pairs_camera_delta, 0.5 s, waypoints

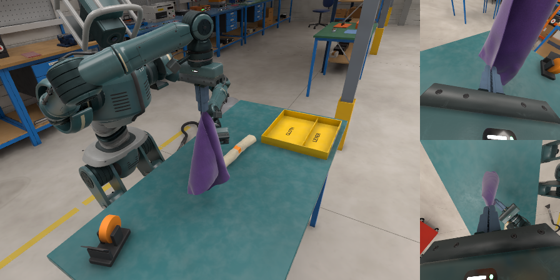R -19 -93 726, 5 85 53, -84 -25 48, 1. L 23 67 913, 11 83 -55, -99 10 -5, 2. Base. Camera 693, -5 -85 -53

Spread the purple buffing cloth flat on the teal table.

R: position x=+2 y=+12 z=-16 rotation rx=-0.3 ry=+0.2 rz=-0.4 grip=+2 | L: position x=+15 y=-11 z=-7 rotation rx=+5.8 ry=+2.2 rz=-2.2 grip=+2 | base forward=+0 left=+0 turn_left=+0.0
